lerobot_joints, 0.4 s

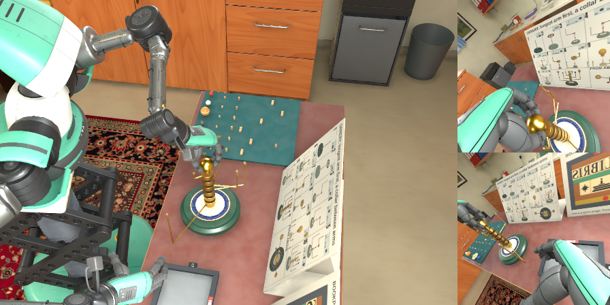R joints 107 133 -107 127 -45 58 -173, 296 -337 923, -9 88 -47, 96 -5 -27, 96, tips 15 -12 123, 21 106 124, 4 106 125, -13 107 122, -28 104 102. L joints 121 0 -98 93 77 -100 120, 471 -99 973, 2 -1 -100, -87 -50 -2, 28, tips 17 -24 124, 24 -65 126, 6 -68 125, -10 -40 61, -21 -40 55. Torso joints 190. Base. Camera 493 -869 1869, 3 67 -74, 100 -7 -2
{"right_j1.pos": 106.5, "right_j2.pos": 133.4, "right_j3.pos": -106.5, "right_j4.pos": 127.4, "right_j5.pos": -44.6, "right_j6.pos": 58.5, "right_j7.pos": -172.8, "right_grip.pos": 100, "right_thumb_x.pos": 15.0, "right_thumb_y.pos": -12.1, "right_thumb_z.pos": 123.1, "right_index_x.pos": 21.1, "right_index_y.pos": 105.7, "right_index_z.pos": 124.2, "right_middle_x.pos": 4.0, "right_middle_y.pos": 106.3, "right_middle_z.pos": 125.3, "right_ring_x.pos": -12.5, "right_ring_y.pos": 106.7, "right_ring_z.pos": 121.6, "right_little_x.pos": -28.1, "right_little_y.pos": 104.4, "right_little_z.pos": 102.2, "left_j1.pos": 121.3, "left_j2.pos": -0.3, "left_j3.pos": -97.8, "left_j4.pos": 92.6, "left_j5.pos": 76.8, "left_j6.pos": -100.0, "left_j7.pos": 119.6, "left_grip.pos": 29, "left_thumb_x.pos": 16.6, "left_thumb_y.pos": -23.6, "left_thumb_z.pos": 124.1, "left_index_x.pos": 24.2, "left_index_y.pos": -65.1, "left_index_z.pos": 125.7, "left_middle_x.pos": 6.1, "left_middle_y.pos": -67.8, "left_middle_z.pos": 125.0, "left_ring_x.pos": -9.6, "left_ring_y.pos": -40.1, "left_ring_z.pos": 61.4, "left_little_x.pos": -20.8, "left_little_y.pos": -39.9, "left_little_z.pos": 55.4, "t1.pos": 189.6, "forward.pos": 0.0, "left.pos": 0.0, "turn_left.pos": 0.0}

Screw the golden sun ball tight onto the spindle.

{"right_j1.pos": 106.5, "right_j2.pos": 133.5, "right_j3.pos": -106.1, "right_j4.pos": 127.7, "right_j5.pos": -44.6, "right_j6.pos": 58.6, "right_j7.pos": -172.5, "right_grip.pos": 100, "right_thumb_x.pos": 14.9, "right_thumb_y.pos": -12.0, "right_thumb_z.pos": 123.1, "right_index_x.pos": 21.1, "right_index_y.pos": 105.6, "right_index_z.pos": 124.3, "right_middle_x.pos": 3.9, "right_middle_y.pos": 106.3, "right_middle_z.pos": 125.3, "right_ring_x.pos": -12.6, "right_ring_y.pos": 106.7, "right_ring_z.pos": 121.6, "right_little_x.pos": -28.2, "right_little_y.pos": 104.3, "right_little_z.pos": 102.2, "left_j1.pos": 119.3, "left_j2.pos": 16.9, "left_j3.pos": -96.0, "left_j4.pos": 107.7, "left_j5.pos": 69.6, "left_j6.pos": -73.6, "left_j7.pos": 77.8, "left_grip.pos": 14, "left_thumb_x.pos": 14.6, "left_thumb_y.pos": -37.4, "left_thumb_z.pos": 121.2, "left_index_x.pos": 23.1, "left_index_y.pos": -56.4, "left_index_z.pos": 123.3, "left_middle_x.pos": 6.0, "left_middle_y.pos": -61.1, "left_middle_z.pos": 122.9, "left_ring_x.pos": -9.5, "left_ring_y.pos": -40.9, "left_ring_z.pos": 57.0, "left_little_x.pos": -21.1, "left_little_y.pos": -40.6, "left_little_z.pos": 52.1, "t1.pos": 188.0, "forward.pos": 0.0, "left.pos": 0.0, "turn_left.pos": 0.0}
